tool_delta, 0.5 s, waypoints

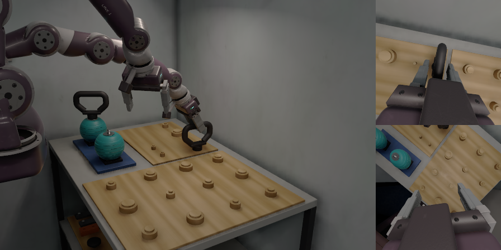R -107 298 993, 7 91 41, 98 0 -17, 94. L 41 475 1330, 43 86 25, 51 0 -86, 46. Base. Camera 579, 0 33 94, 100 -1 0

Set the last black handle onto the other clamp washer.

R500500500 L505500493500500500467 B500500500
